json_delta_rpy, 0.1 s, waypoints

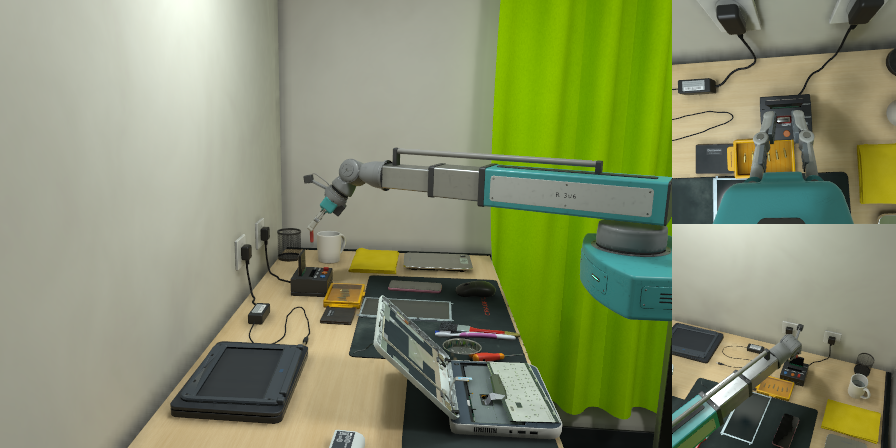R 815 -310 193, 61 -1 -79, -1 -100 0, 17. Camera 519 1437 602, 13 -97 -22, -99 -13 0

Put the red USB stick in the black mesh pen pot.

{"arm": {"position": {"x": 14.9, "y": -37.2, "z": -6.8}, "rotation": {"roll": 0.9, "pitch": 3.0, "yaw": -4.0}, "grip": 0.00}}
